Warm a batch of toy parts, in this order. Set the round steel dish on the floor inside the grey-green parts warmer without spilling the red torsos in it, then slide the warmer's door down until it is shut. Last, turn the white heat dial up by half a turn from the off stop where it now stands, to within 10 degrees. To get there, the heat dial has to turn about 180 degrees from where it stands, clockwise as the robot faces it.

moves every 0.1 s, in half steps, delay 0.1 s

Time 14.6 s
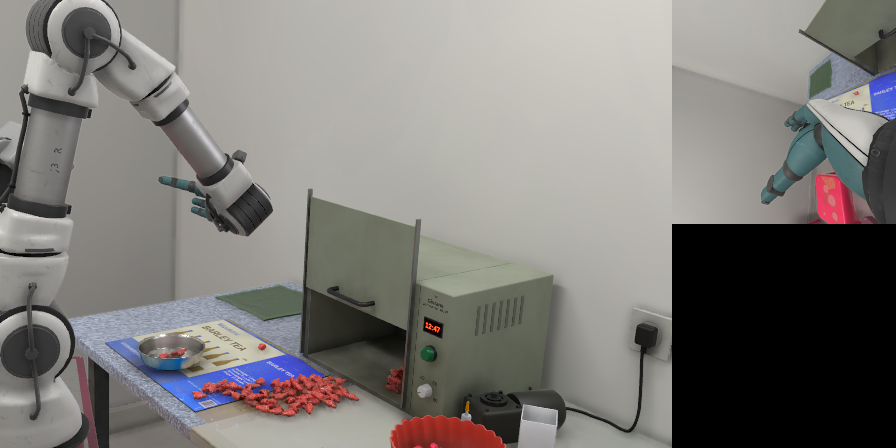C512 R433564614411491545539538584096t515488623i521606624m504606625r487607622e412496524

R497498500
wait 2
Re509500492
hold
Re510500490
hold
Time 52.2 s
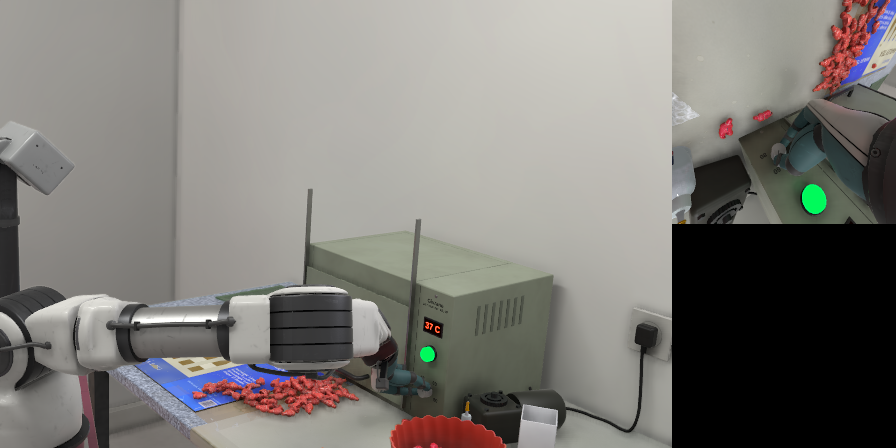C512 R550652604585540535447558563006t515532624i515561625m507545563r490543556e497581485

R503502497519506529500e499508487
R503502497517504523500e499518487
R503504497512502519500e500524489
R501504499508502511500
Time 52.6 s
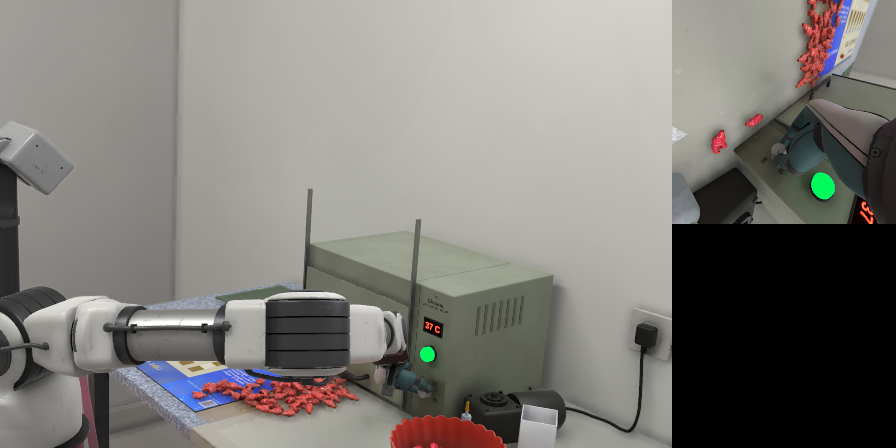C512 R550651604577551539440535572006t515532624i515561625m507545563r490543556e497583481

hold
hold
R499498501500500500500
hold
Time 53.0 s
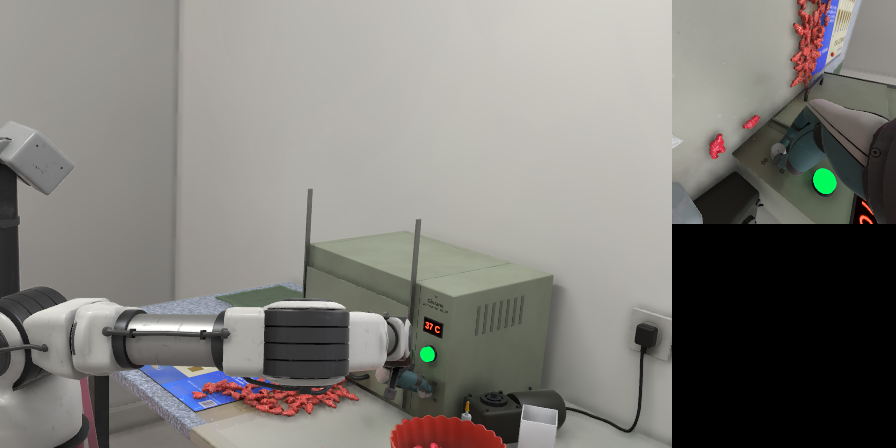C512 R550651604575552540439531573006t516532624i515561625m507545563r490543556e497584480

hold
R497502500
hold
Rt507529487i505474488
Rt502509498i501492498
Rt500499500i500501500
Rt500497500i500503500
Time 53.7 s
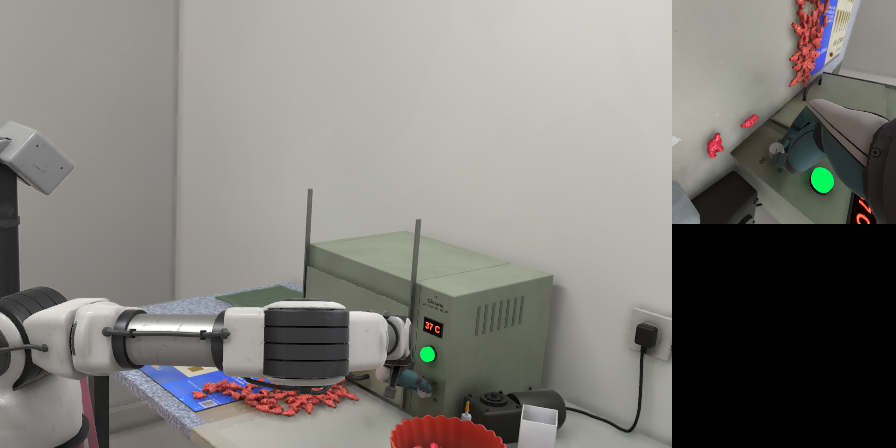C512 R550650604575552541439531573007t518531624i515561625m507545563r490543556e497583480

Rt501495500i500505500m500500501r500500501
Rt499492500i500508500m500500502r500498505
Rt498494500i500508500m500499507r500497506
Rt498497500i500503500m500498508r500498507
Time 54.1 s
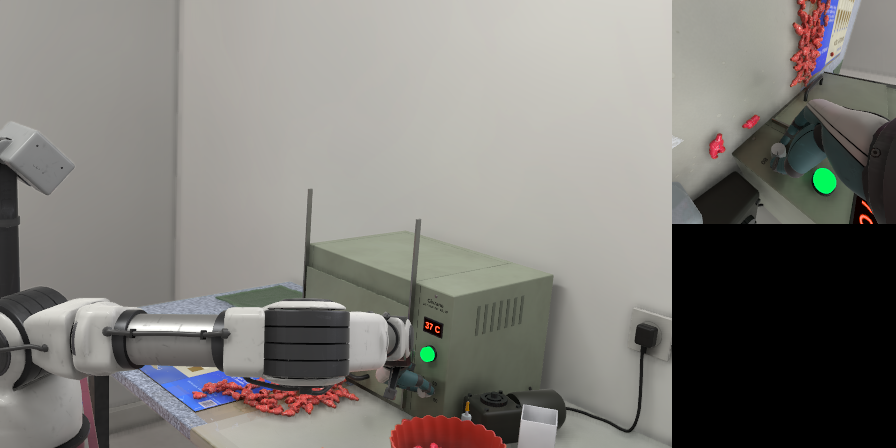C512 R550651604575552540439531573017t517525624i515569625m507545564r490541559e497583481

R496498499t498494500i500505500m500499507r500499505
R490498493t499493500i500505500m500500505r500500504
R482496484499500501500
R471486476
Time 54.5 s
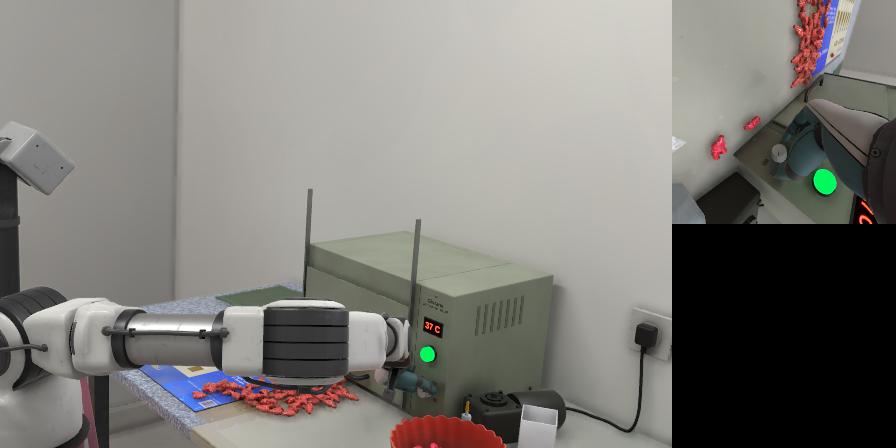C512 R548651603575553540439531573027t515517624i515576625m507543574r490540566e496582479

R462474470
R458458468e476462464
R458448471e475460463
R464452474e475464469
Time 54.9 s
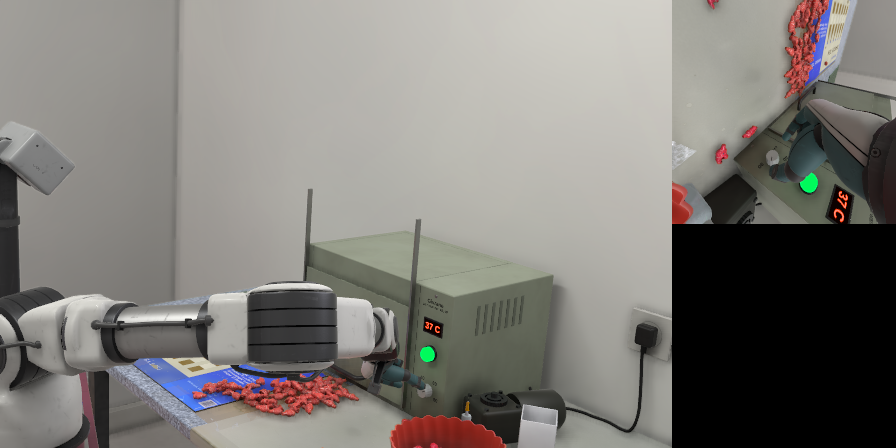C512 R542645597575553540439531573028t515517624i515576625m507543574r490540566e492576474

R471458478e478470474
R479470484e485480481
R483478491e490488487
Re494496494
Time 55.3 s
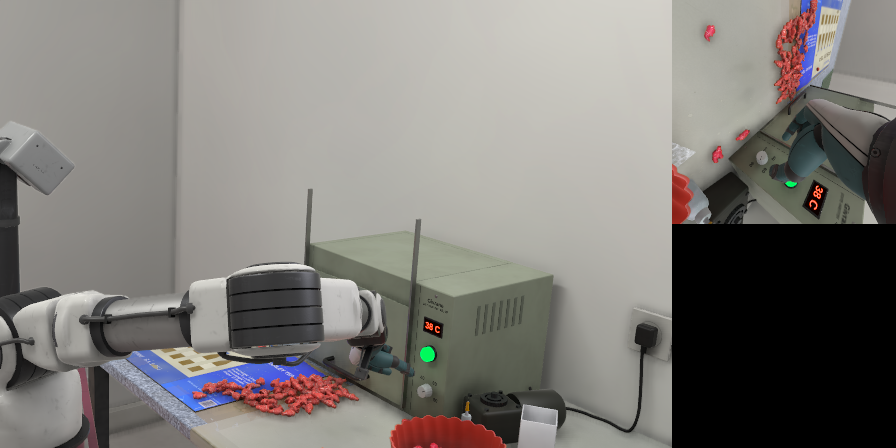C512 R536638592575553540439531573028t515517624i515576625m507543574r490540566e488570468

hold
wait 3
R497496500
hold
hold
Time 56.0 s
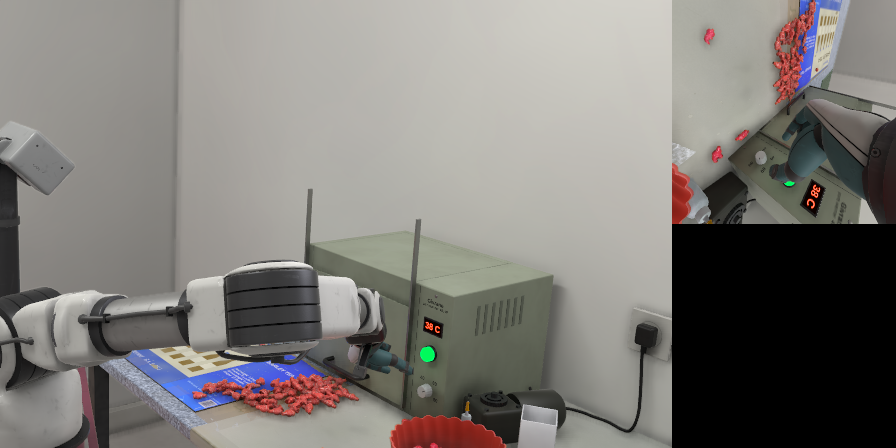C512 R536637592575553540439531573028t515517624i515576625m507543574r490540566e487569467

hold
hold
hold
hold
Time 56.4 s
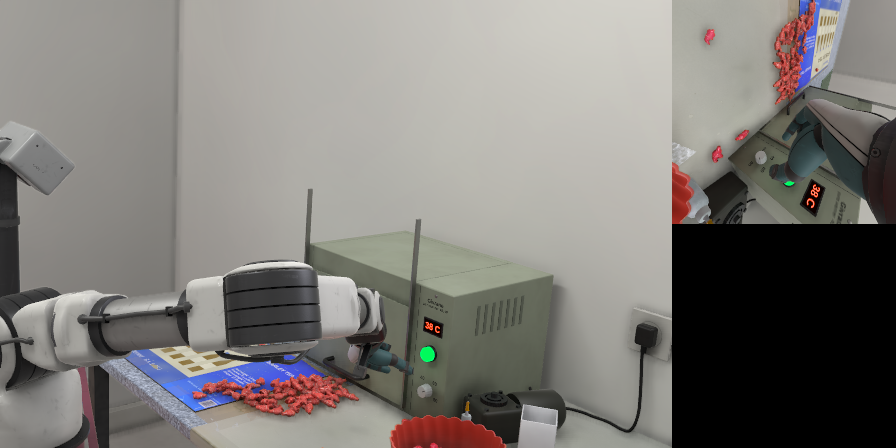C512 R536637592575553540439531573028t515517624i515576625m507543574r490540566e487569467

hold
hold
hold
hold
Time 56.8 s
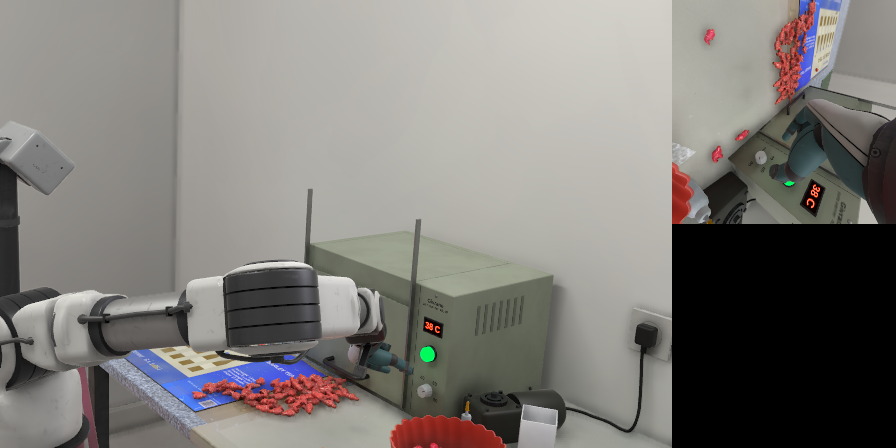C512 R536637592575553540439531573028t515517624i515576625m507543574r490540566e487569467

done
